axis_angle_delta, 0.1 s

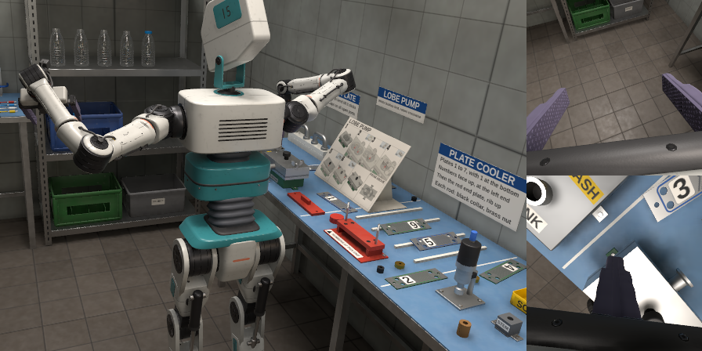R 434 -409 128, 0 1 -100, -77 -64 -1, 0. L 250 523 334, 70 -27 -66, -27 -96 10, 128. Base. Camera -1519 670 833, 83 -43 -36, -43 -90 9

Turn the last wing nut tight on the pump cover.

right position: -2.5 -0.8 0.0; rotation: -0.05 0.04 1.00 5.0
left position: 0.0 0.0 0.0
base: 0.0 0.0 0.0
